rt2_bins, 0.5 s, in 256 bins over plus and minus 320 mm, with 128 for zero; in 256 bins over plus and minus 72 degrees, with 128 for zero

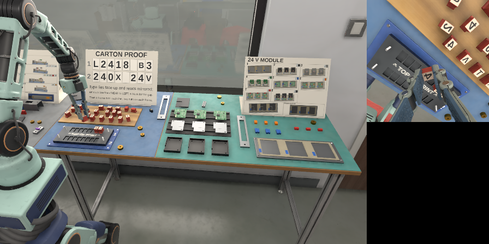R 471 11 80, -16 -9 -98, 84 -53 -9, 20. Base. Camera -456 -591 746, 80 10 -59, 11 -99 -2

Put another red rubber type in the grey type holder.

0 115 113 124 123 135 179 235 128 128 128
